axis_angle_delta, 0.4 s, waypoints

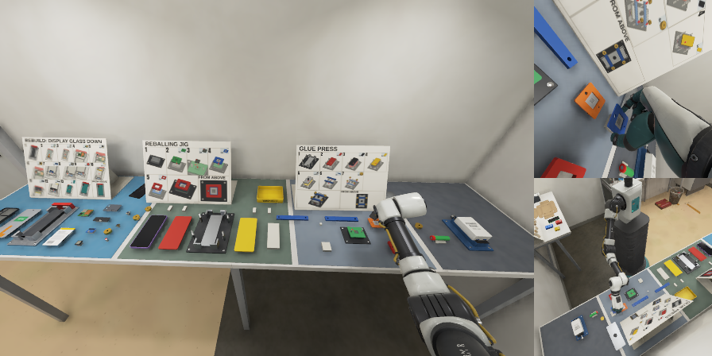R 522 -631 58, -8 -47 -88, 98 -20 1, 29, tips 15 15 125, 15 75 125, 6 44 68, -10 40 59, -21 39 54. Base. Camera 92 -21 657, 79 -14 -60, -17 -99 0

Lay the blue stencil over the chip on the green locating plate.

position: -0.9 9.4 1.6; rotation: 0.83 0.53 -0.19 0.3; gripper: 1.4; thumb: 0.1 1.1 -0.1; index: 0.1 -1.0 -0.2; middle: 0.0 0.0 -0.4; ring: -0.1 0.1 -0.3; little: 0.0 0.1 -0.2
base: 0.0 0.0 0.0
